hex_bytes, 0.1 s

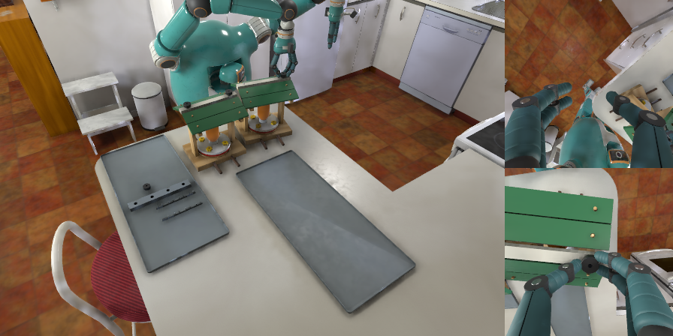R 120 612 1193, 0 100 0, 88 1 47, 18, tips 0 -18 145, 12 16 146, -12 18 146. L 335 556 1366, 1 100 0, -29 0 -96, 50, tips 0 34 146, 12 -33 146, -12 -33 146. Base. Camera 874, 0 69 72, 100 0 0

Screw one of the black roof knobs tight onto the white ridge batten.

8028017EE7FC7FD6CCD648007EA80580081F804800812803800800800800800800998800800800800800800800800800800800800
